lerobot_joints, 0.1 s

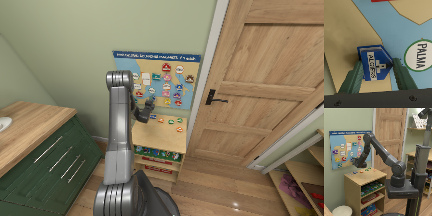R joints 35 61 89 18 -63 -99, 556 -495 185, 63 -78 4, -2 3 100, 47. Torso joints 451. Base. Head -40 40. Camera -103 -57 742, 59 -49 -64, -64 -77 0
{"j1.pos": 34.6, "j2.pos": 61.0, "j3.pos": 88.5, "j4.pos": 18.5, "j5.pos": -63.3, "j6.pos": -99.3, "grip.pos": 42, "t1.pos": 450.8, "forward.pos": 0.0, "left.pos": 0.0, "turn_left.pos": 0.0, "pan.pos": -40.0, "tilt.pos": 39.8}

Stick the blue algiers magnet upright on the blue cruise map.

{"j1.pos": 34.8, "j2.pos": 61.3, "j3.pos": 88.5, "j4.pos": 17.9, "j5.pos": -64.1, "j6.pos": -98.9, "grip.pos": 56, "t1.pos": 450.9, "forward.pos": -0.1, "left.pos": -0.1, "turn_left.pos": 0.0, "pan.pos": -40.0, "tilt.pos": 39.8}
